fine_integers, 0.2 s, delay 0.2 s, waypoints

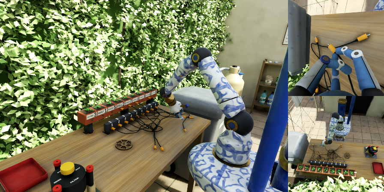R 438 -261 75, -25 -57 -78, 31 72 -62, 15, tips 0 29 102, 9 2 143, -8 2 143. Base. Camera -41 803 602, 58 -75 -32, -78 -62 4
43805,-26065,7548,-5813,-27861,9695,1499,0,2890,10201,878,203,14296,-835,189,14286,0,0,0

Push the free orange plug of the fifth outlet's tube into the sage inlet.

50533,-18350,8998,948,-29937,10151,1272,0,2809,10111,-707,49,13425,696,53,13422,-1,10,0
